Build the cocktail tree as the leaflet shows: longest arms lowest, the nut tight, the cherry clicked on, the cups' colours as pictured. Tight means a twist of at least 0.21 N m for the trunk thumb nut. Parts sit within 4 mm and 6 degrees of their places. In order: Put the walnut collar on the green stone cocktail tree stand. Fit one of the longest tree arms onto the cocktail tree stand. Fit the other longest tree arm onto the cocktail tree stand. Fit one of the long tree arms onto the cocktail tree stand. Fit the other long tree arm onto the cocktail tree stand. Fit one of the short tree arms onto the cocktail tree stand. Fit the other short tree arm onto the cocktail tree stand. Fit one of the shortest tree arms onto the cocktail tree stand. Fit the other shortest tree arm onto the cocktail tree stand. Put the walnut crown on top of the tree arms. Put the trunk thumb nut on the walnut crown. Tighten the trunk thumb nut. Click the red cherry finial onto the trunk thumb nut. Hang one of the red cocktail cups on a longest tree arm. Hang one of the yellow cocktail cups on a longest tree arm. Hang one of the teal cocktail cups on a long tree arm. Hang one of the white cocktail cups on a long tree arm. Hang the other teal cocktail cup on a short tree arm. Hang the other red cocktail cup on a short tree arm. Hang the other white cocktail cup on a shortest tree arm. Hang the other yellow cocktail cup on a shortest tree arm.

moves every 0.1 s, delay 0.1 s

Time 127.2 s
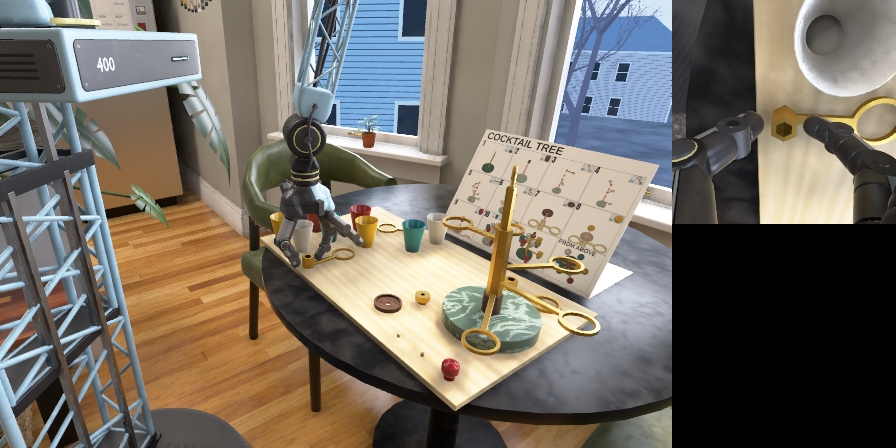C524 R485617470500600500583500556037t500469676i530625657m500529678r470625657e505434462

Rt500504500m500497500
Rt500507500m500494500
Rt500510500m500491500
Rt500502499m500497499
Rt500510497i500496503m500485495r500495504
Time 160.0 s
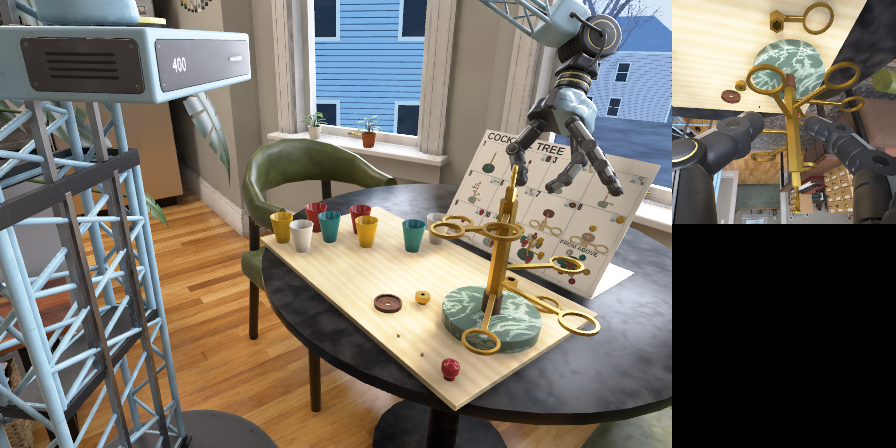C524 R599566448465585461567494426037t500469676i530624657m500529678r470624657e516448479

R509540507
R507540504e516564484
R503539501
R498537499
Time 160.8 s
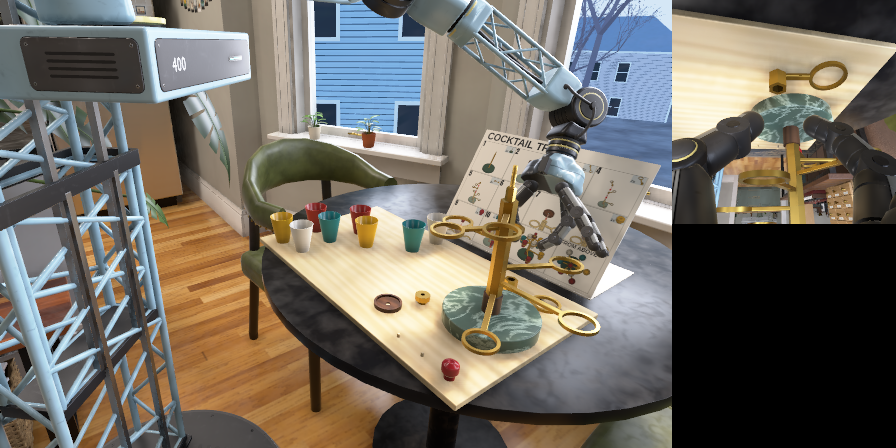C524 R601598450464585461567494426037t500469676i530624657m500529678r470624657e523474475

R495516495
R496510496
hold
hold
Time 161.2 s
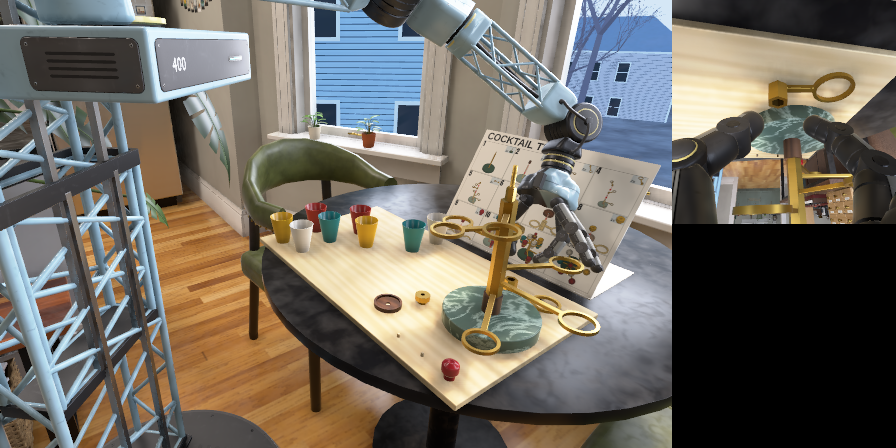C524 R600604449465585461567494426037t500469676i530624657m500529678r470624657e523478474

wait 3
R500499499
hold
R499499499
hold
hold
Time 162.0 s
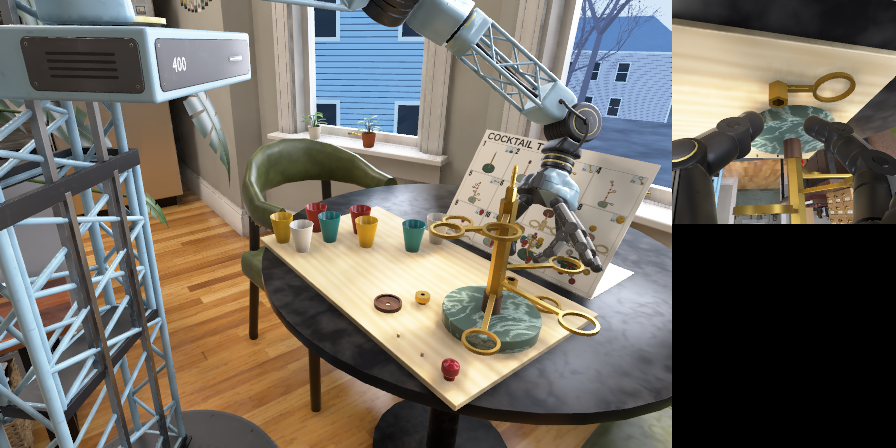C524 R600604449465585461567494426037t500469676i530624657m500529678r470624657e523478474

R498503499
R497508498
R494513496500500499500
R492517494
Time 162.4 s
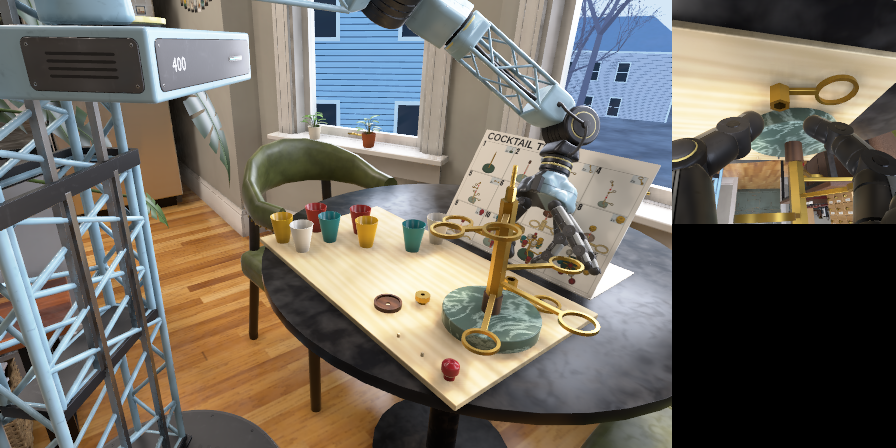C524 R599607449465585461567494426037t500469676i530624657m500529678r470624657e523479474

R490519493
R490518493e502539491
R491516493
R492513494
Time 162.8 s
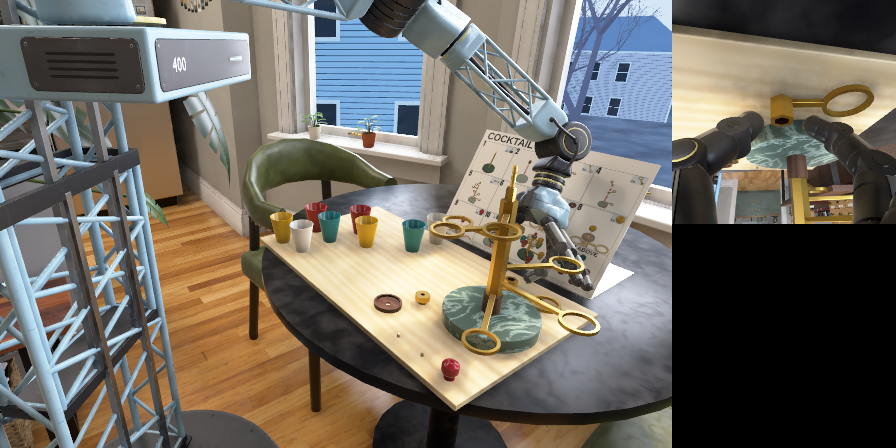C524 R595615446465585461567493426037t500469676i530624657m500529678r470624657e522484475

R495510495
R498506496
R499502498
hold
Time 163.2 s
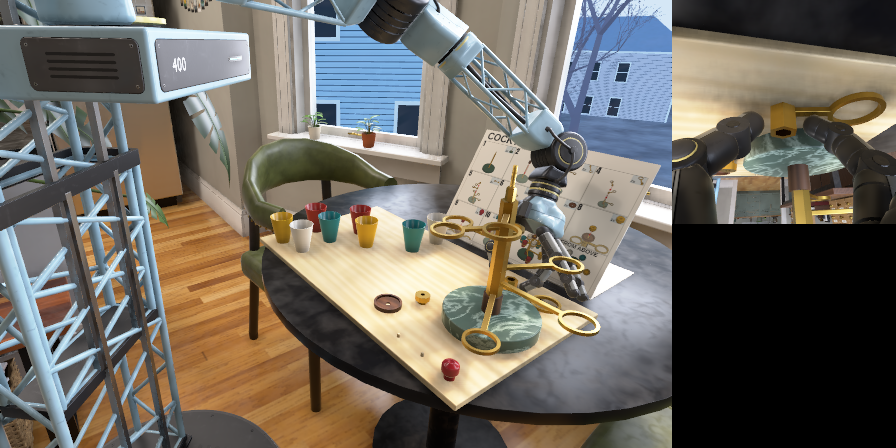C524 R594618445465585461567493426037t500469676i530624657m500529678r470624657e522485475

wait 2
Rt500504500m500497500
Rt500507500m500493500
Rt500510500m500490500
Rt500503499i500500501m500496499
Rt500511497i500496504m500485495r500495504
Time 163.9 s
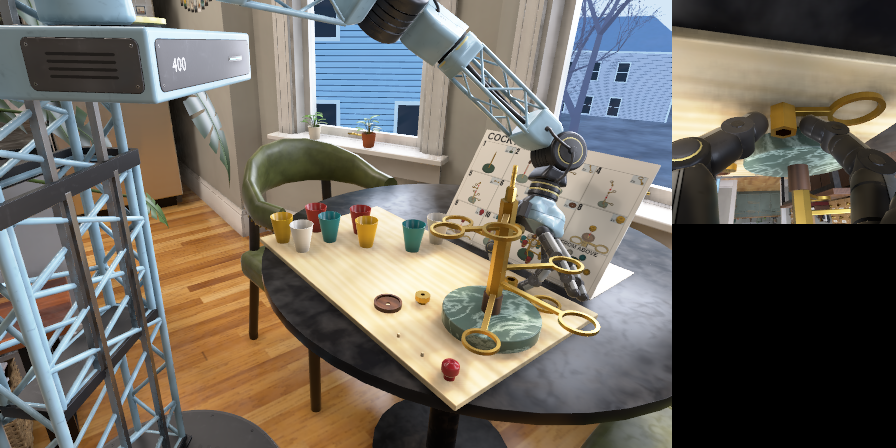C524 R594618445466585461567493426023t500475676i530624657m500522678r470624657e522485475

Rt500517494i500493506m500476490r500493506
Rt500511496i500493506m500484494r500493506
Rt500510497i500492506m500486495r500492506
Rt500509497i500492506r500492506
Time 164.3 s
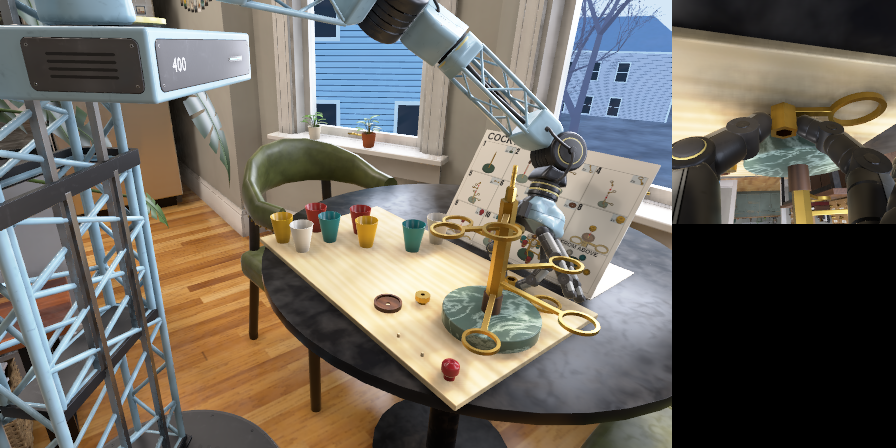C524 R594618445465585461567493426018t500478675i530619662m500519677r470619662e522485475

Ri500492506m500487496r500492506
Ri500492505r500492505
Ri500512490r500513490
Ri500513490r500513490
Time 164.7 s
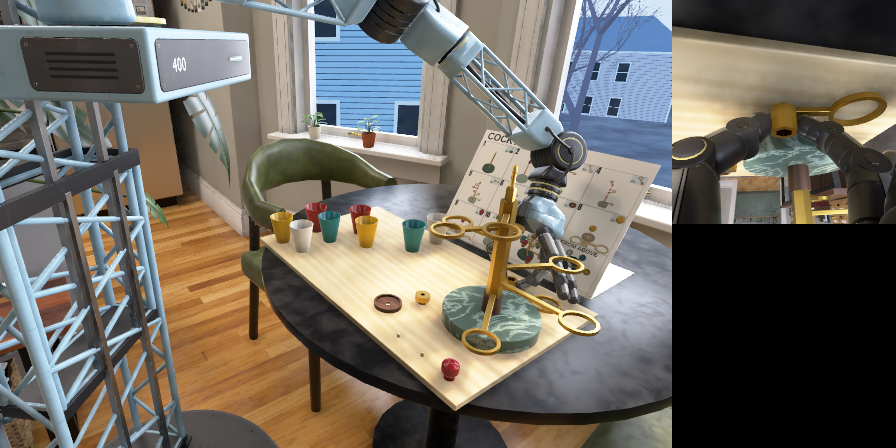C524 R594618445465585461567493426019t500478675i530610668m500520677r470610669e522485475

Ri500513490r500513490
Ri500507494r500507494
Ri500504496
hold
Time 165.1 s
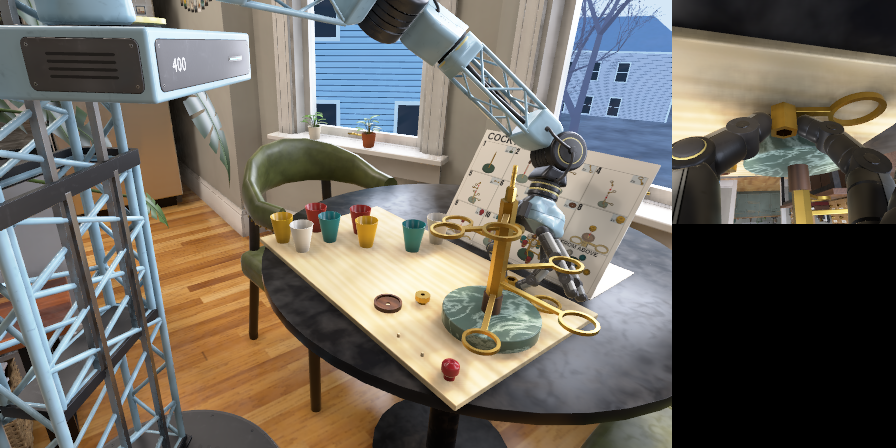C524 R594618445466585461567493426019t500478675i530624657m500520677r470625657e522485475

hold
hold
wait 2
R500497500
R502493501
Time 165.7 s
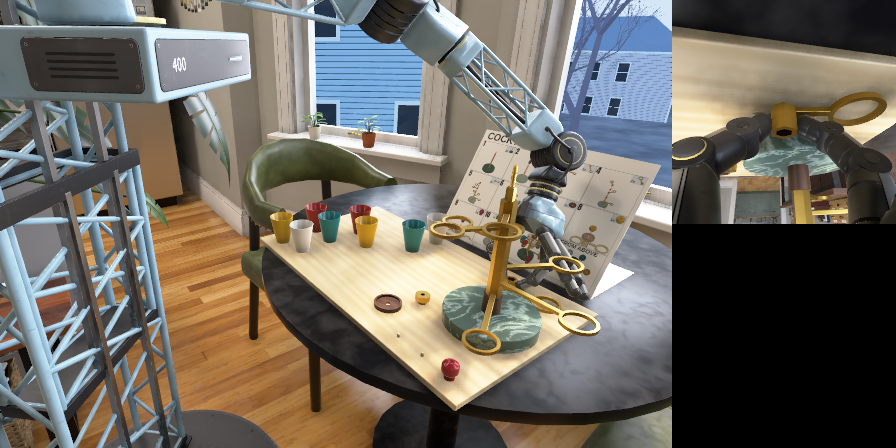C524 R594618445465585461567493426019t500478675i530626655m500520677r470626656e522485475

R505487503
R508481505
R510474508
R511469509
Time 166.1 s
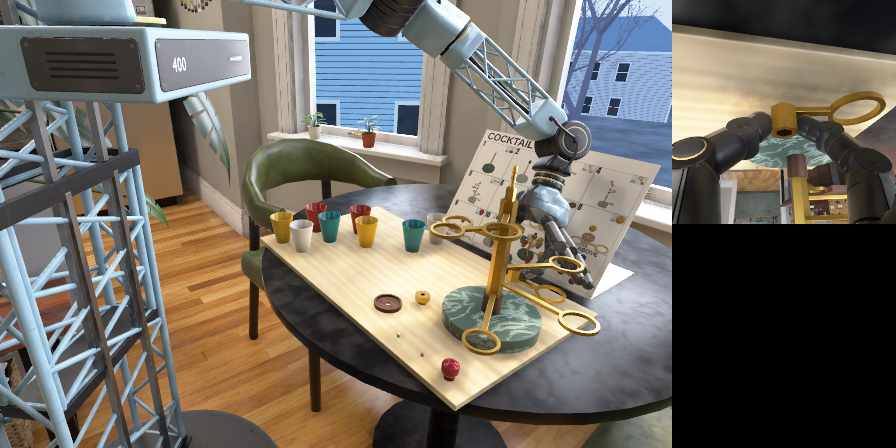C524 R596611447466586461567493426019t500478675i530626655m500520677r470626656e522482475

R512465509
R511462507
R509457506e507507490
R504454503e505504493
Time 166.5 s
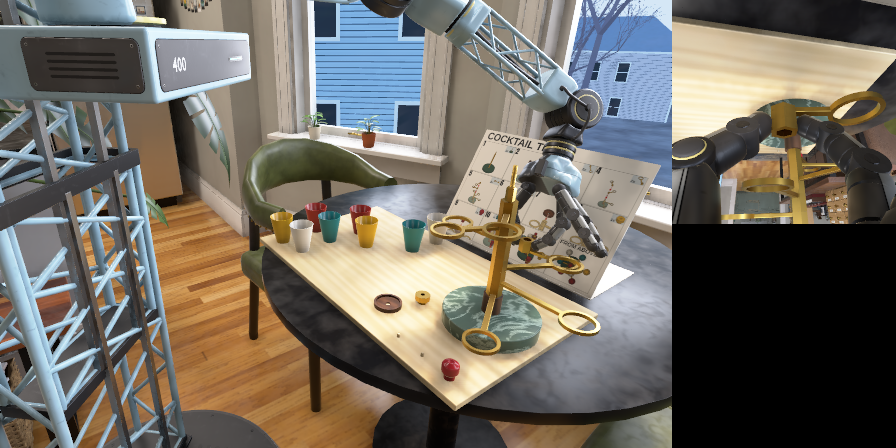C524 R602593453466586462567493426019t500478675i530626655m500520677r470626656e521471476

R498452497e503498496
R492450490
R485450483500501501500
R480450477499502501500
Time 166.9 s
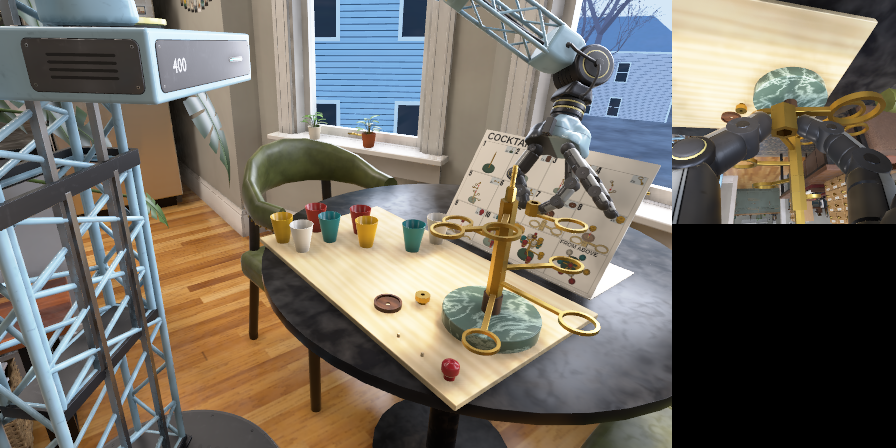C524 R601575451466586462567493426019t500478675i530626655m500520677r470626656e518459479

R476453471499502501500
R473456468499503501500e494483501
R472457465499503501500e494485501
R472458465499503501500e495485499
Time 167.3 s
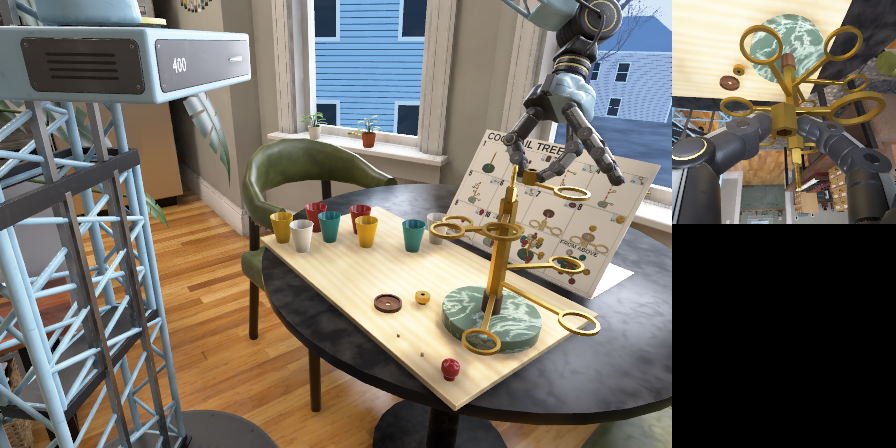C524 R590555439464586463564493423019t500478675i530626655m500520677r470626656e512439480

R471461464499504501500e496487498
R470465463499505502500e498491497
R473477466498505502500
R479489473498505502500
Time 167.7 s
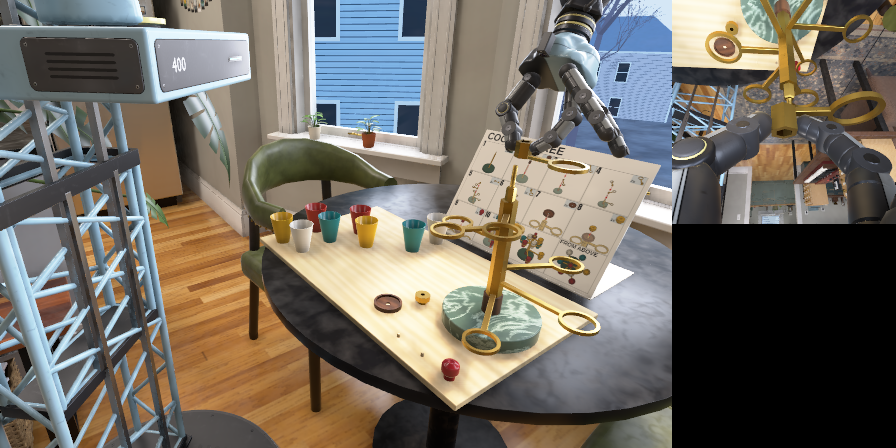C524 R577538422461585464559493419019t500478675i530626655m500520677r470626656e505421478

R487499483
R494504491
R497504496500501501500
R499502498
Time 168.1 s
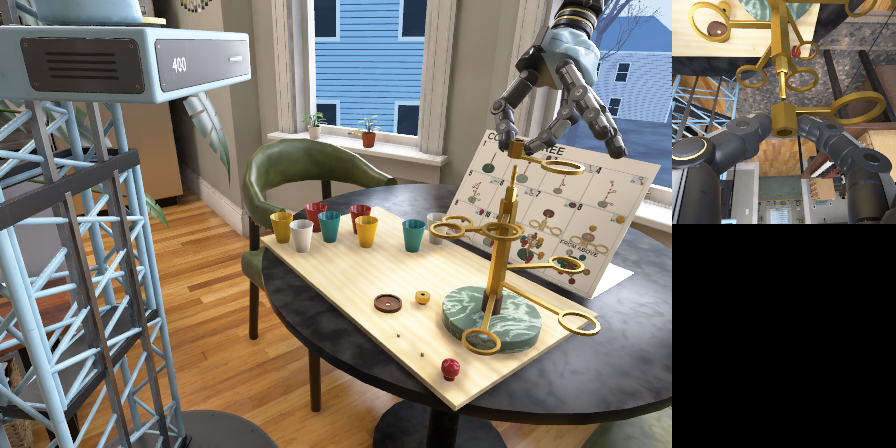C524 R574539418459584465556493418019t500478675i530626655m500520677r470626656e506420477

hold
hold
hold
hold
R499500497
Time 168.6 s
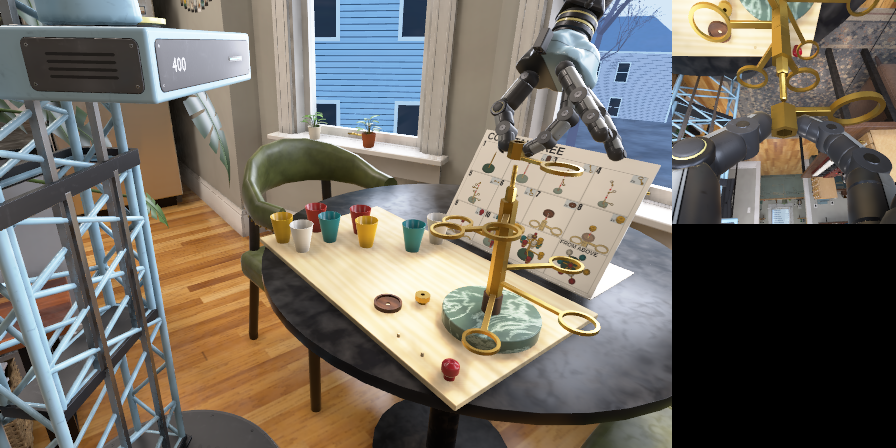C524 R574539418458584465556493417019t500478675i530626655m500520677r470626656e507421476

hold
hold
hold
R499503498500499499500
R498506498501498498500
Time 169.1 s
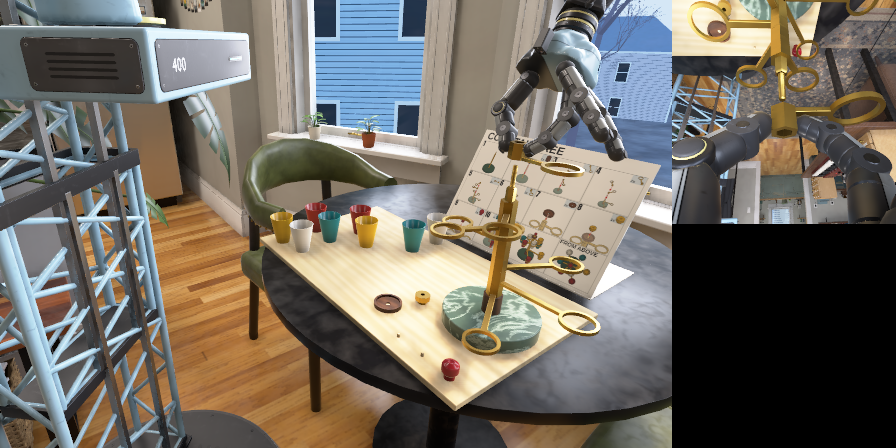C524 R574539417458584465556493418019t500478675i530626655m500520677r470626656e507421476

R498510498
R499514498501499498500
R499519498
R499520499
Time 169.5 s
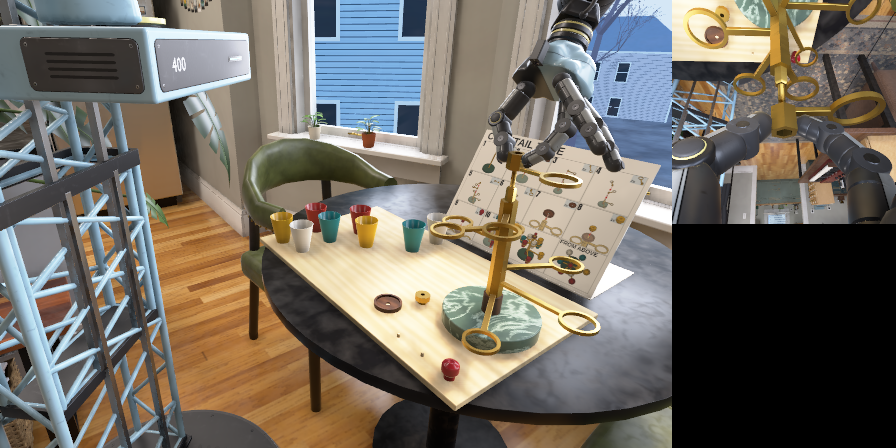C524 R574544417460585465557493418019t500478675i530626655m500520677r470626656e507422476

R499518499e510531508
R499515498e509530508
R499513498e508528507
R499512499
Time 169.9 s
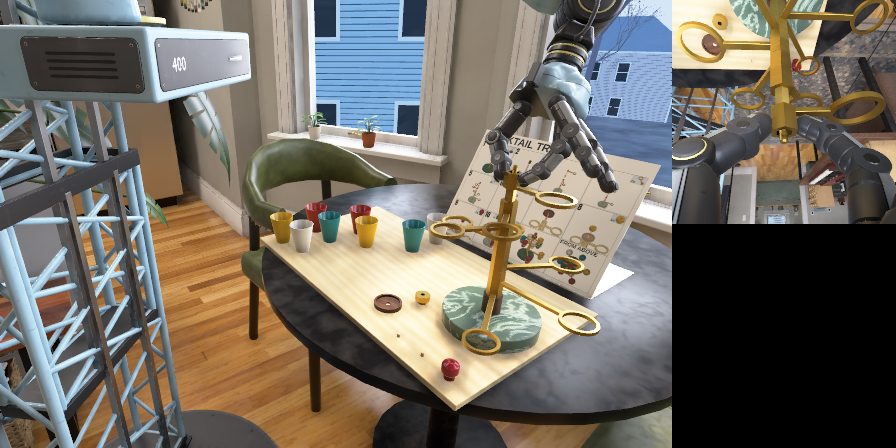C524 R574552417460585465557493418019t500478675i530626655m500520677r470626656e509428477

R499512498
R499511498
R498508498
R498505498
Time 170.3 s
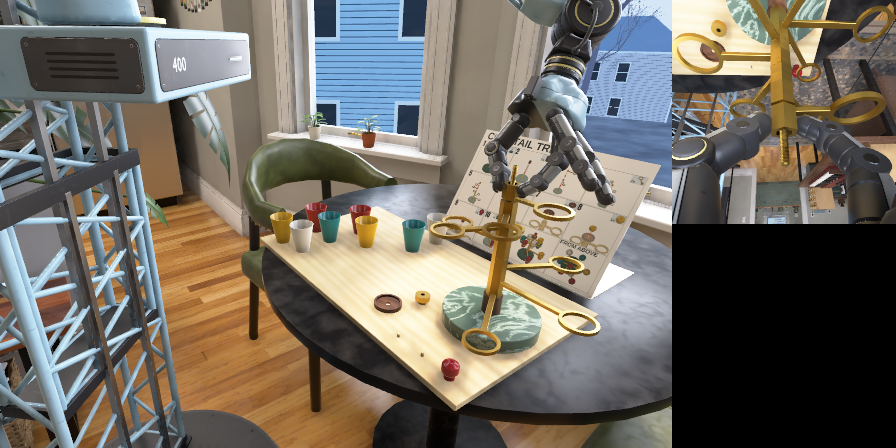C524 R574556417461585465557493418019t500478675i530626655m500520677r470626656e510430477

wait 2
R498502498t500507498m500490497
Rt500502499m500497499
Rt500499500m500501500
hold
Rt500499500m500501500
